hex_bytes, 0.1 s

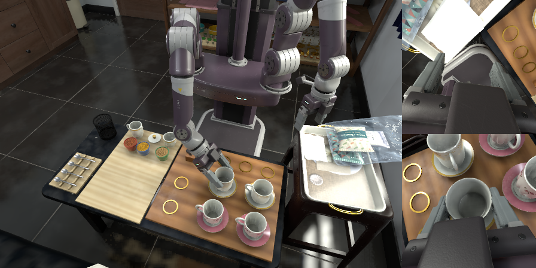R 75 730 477, 61 69 -38, -52 0 -85, 68. L 380 599 614, 0 100 0, -93 0 -36, 78. Base. Camera 822, -1 73 69, 100 1 0

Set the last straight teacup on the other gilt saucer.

7C47F382280C80780B6D88008008008008008002AD800800800
